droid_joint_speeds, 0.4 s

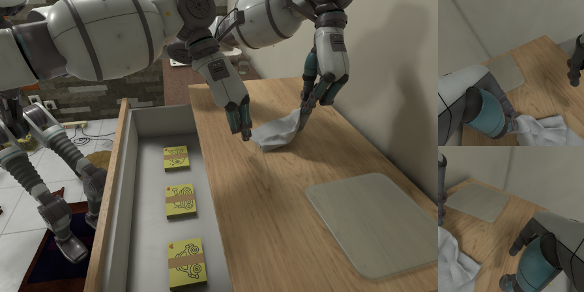R joints 143 9 -91 77 70 -92 112, 884 141 1039, 12 26 -96, 76 -65 -8, 24, tips 21 28 153, 23 90 156, 8 54 93. L joints 129 20 -39 33 69 -96 -28, 996 264 1070, -18 -5 -98, -75 65 11, 0, tips 20 -48 153, 25 -65 155, 9 -56 78. Torso joints 269. Camera 1126 -306 1377, -44 65 -62, 83 56 1

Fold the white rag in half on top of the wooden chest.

[-0.01, 0.17, 0.05, 0.39, -0.23, 0.13, 0.39, 0.79, 0.000, 0.002, 0.001, 0.000, 0.000, 0.000, 0.000, 0.000, 0.000, 0.21, -0.05, 0.07, -0.21, 0.01, -0.07, -0.05, 1.00, 0.000, 0.000, 0.000, 0.000, 0.000, 0.000, 0.000, 0.000, 0.000, 0.000]
